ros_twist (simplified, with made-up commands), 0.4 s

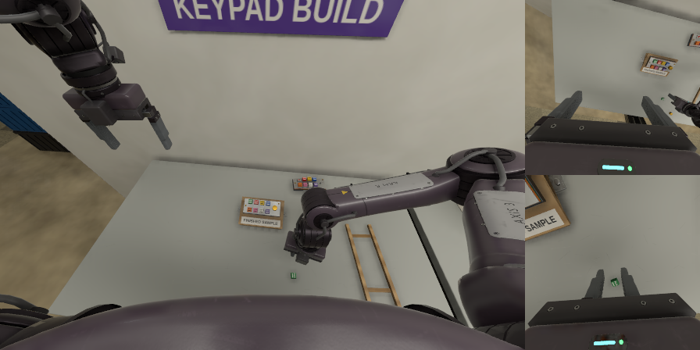R 287 -122 67, 0 0 -100, -32 -95 0, 30. L 432 275 431, 0 0 -100, 0 -100 0, 110. Base. Head 0 51. Camera 131 1 694, 62 0 -78, 0 -100 0

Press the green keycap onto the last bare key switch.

right_twist: {linear: {x: -0.122, y: 0.036, z: -0.073}, angular: {x: -0.01, y: 0.00, z: 0.64}}
right_gripper: {position: 0.030}
left_twist: {linear: {x: 0.000, y: 0.001, z: 0.000}, angular: {x: 0.00, y: 0.00, z: 0.00}}
left_gripper: {position: 0.110}
cmd_vel: {linear: {x: 0.000, y: 0.000}, angular: {z: 0.000}}
head: {pan: 0.00, tilt: 0.00}
